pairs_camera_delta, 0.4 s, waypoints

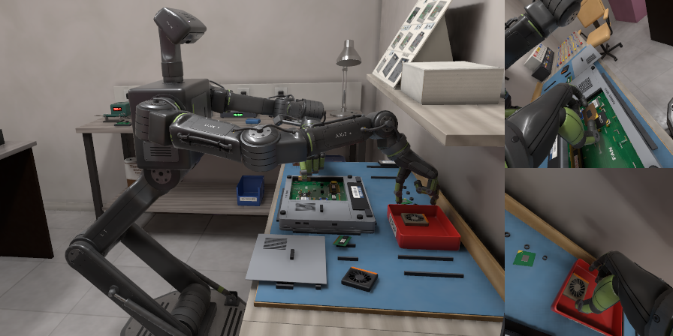R 416 80 1040, 3 95 31, 99 2 -15, 45, tips 15 6 125, 15 88 125, 6 44 74, -10 40 66, -22 39 60. L 156 38 1205, 2 98 22, 15 -22 96, 17, tips 18 -25 106, 17 -69 108, 6 -45 63, -10 -42 56, -22 -42 51. Base. Camera 485, -3 -95 -31

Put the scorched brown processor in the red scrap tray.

R: position x=+0 y=-1 z=+2 rotation rx=-0.1 ry=+0.0 rz=+0.0 thumb thumb_x=+0 thumb_y=+0 thumb_z=+0 index index_x=-1 index_y=+0 index_z=+1 middle middle_x=+0 middle_y=+0 middle_z=-1 ring ring_x=+0 ring_y=+0 ring_z=+0 little little_x=+0 little_y=+0 little_z=+0 | L: position x=+0 y=+0 z=+0 rotation rx=+0.1 ry=+0.1 rz=-0.7 grip=-15 thumb thumb_x=-1 thumb_y=-8 thumb_z=-2 index index_x=+1 index_y=+9 index_z=-4 middle middle_x=+0 middle_y=+0 middle_z=+0 ring ring_x=+0 ring_y=+0 ring_z=+0 little little_x=+1 little_y=+1 little_z=+1 | base forward=+1 left=-3 turn_left=-1.0
